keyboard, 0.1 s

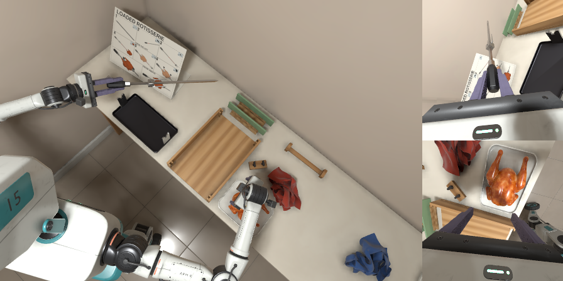R 226 1133 155, -2 99 17, -57 13 -81, 112. L -300 990 579, 76 42 50, 5 73 -68, 27. Base. Camera 1286, 8 94 32, 100 -9 0

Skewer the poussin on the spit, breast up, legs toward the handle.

R> d11 f10 s14 k3 e2 z2 L> x27
